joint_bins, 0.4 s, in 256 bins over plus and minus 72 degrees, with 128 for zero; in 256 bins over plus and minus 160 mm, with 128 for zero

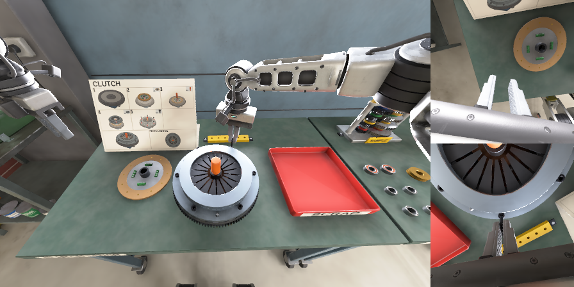R joints 100 18 -107 82 -78 78 -99, 488 -61 148, 0 0 -100, 33 94 0, 5. L joints 78 72 -62 95 -92 108 1, 419 419 233, 0 0 -100, -34 -94 0, 24. Torso joints 465. Base. Head 0 45. Camera 121 0 490, 71 0 -71, 0 -100 0

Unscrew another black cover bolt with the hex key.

130 129 125 130 130 126 204 1 128 128 128 128 128 128 128 55 128 128 128 128 128 128
